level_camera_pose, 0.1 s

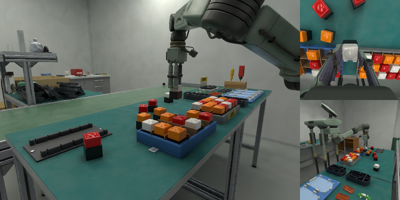R 114 84 740, 0 100 1, 60 -1 80, 38. Base. Camera 241, 0 21 98, 100 0 0
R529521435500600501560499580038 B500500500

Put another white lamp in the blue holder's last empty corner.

R531524422500600501563499578000
